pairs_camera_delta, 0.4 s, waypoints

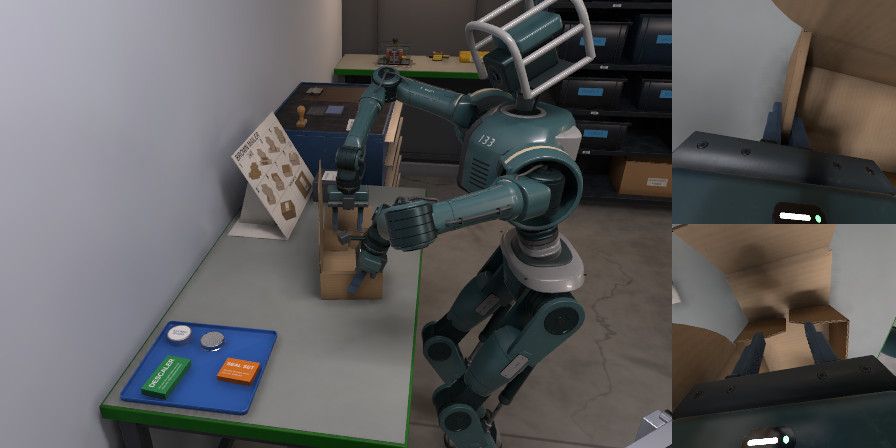R 33 7 1615, -1 87 50, 100 0 1, 56. L 41 158 1434, -39 81 44, 0 -47 88, 8. Base. Camera 863, -1 -88 -48

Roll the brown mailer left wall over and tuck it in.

R: position x=+1 y=+5 z=+3 rotation rx=-0.4 ry=+0.1 rz=-0.1 grip=+1 | L: position x=-1 y=+11 z=-4 rotation rx=-0.9 ry=-0.3 rz=+0.0 grip=-8 | base forward=+0 left=+0 turn_left=+0.0
